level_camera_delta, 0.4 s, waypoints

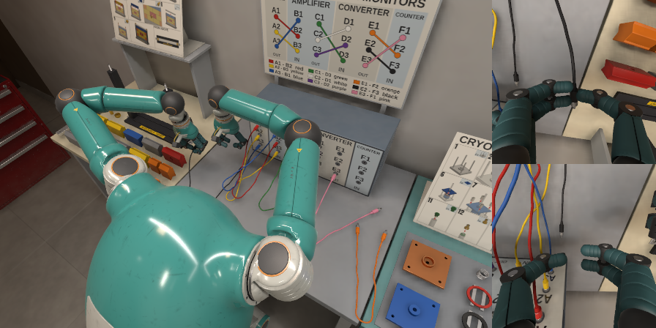R -126 746 772, 1 99 12, -90 -4 42, 18, tips 0 -18 130, 12 17 131, -12 17 130. L -266 760 777, 5 99 11, -93 1 38, 4, tips 0 11 129, 12 -9 130, -12 -10 131. Base. Camera 868, -7 74 67, 100 10 0

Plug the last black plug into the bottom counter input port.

R499534500501500500500t500499501i500500500m500500500 L500501500500500500496t500491494i500508496m500509495 B500500500
